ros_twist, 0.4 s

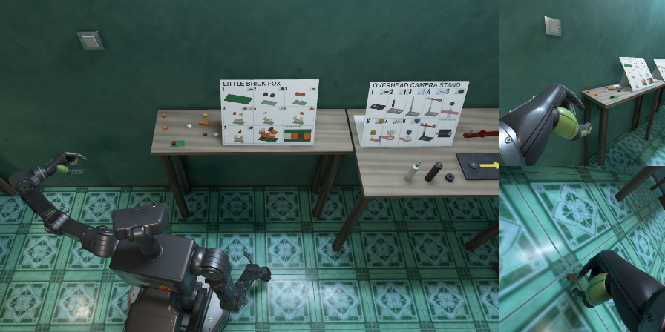R 227 -381 47, -18 19 -97, 54 -80 -26, 16, tips 15 25 124, 15 68 126, 6 44 74, -10 41 66, -21 39 59. L 300 392 889, 33 -71 -62, -88 1 -47, 16, tips 15 -25 125, 15 -69 126, 6 -43 74, -10 -40 66, -21 -39 59. Base. Camera -354 -431 2108, 54 10 -84, 19 -98 0

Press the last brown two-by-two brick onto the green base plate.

right_twist: {linear: {x: -0.001, y: 0.003, z: -0.003}, angular: {x: -0.32, y: 0.05, z: -0.34}}
right_gripper: {position: 0.016}
right_thumb: {thumb_x: 0.000, thumb_y: 0.000, thumb_z: 0.000}
right_index: {index_x: 0.000, index_y: 0.000, index_z: 0.000}
right_middle: {middle_x: 0.000, middle_y: 0.000, middle_z: 0.000}
right_ring: {ring_x: 0.000, ring_y: 0.000, ring_z: 0.000}
right_little: {little_x: 0.000, little_y: 0.000, little_z: 0.000}
left_twist: {linear: {x: 0.000, y: 0.000, z: 0.000}, angular: {x: 0.00, y: 0.00, z: 0.00}}
left_gripper: {position: 0.016}
left_thumb: {thumb_x: 0.000, thumb_y: 0.000, thumb_z: 0.000}
left_index: {index_x: 0.000, index_y: 0.000, index_z: 0.000}
left_middle: {middle_x: 0.000, middle_y: 0.000, middle_z: 0.000}
left_ring: {ring_x: 0.000, ring_y: 0.000, ring_z: 0.000}
left_little: {little_x: 0.000, little_y: 0.000, little_z: 0.000}
cmd_vel: {linear: {x: 0.000, y: 0.000}, angular: {z: 0.000}}
